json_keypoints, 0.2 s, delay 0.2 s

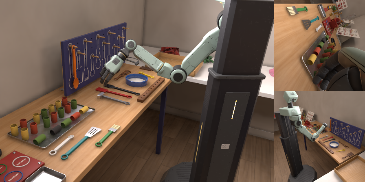R 178 655 132, 19 46 -87, -89 46 5, 28, tips 20 32 149, 31 80 150, 8 79 150, -13 48 79. Base. Camera -1281 648 744, 90 -11 -42, -10 -99 5
{"arm": {"points": [154.8, 600.3, 236.8, 199.0, 643.9, 131.3, 156.1, 666.0, 133.5], "thumb": [19.7, 32.1, 148.7], "index": [30.8, 79.7, 150.1], "middle": [7.9, 79.5, 149.9], "ring": [-13.4, 48.3, 79.3]}, "base": [0.0, 0.0, 0.000]}

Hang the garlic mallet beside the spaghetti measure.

{"arm": {"points": [168.1, 590.4, 206.7, 192.3, 586.3, 86.8, 150.5, 610.4, 87.3], "thumb": [19.7, 31.6, 148.4], "index": [30.8, 79.3, 149.4], "middle": [7.8, 79.4, 149.3], "ring": [-13.4, 48.5, 78.6]}, "base": [0.1, 0.0, 0.000]}
